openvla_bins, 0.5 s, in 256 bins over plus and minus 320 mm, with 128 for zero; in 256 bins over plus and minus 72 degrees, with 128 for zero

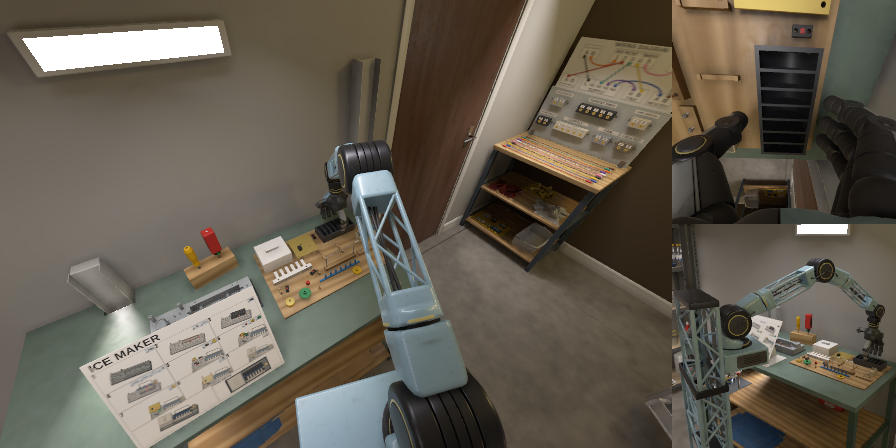R -2 -17 1248, 0 72 69, -52 -59 62, 99, tips 0 -62 176, 30 60 178, 0 60 178, -30 60 178. Base. Camera 928, 0 -73 -69

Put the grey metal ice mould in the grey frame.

128 130 130 127 127 129 167 128 128 128 128 128 128 128 128 128 128 128 128 128 128 128
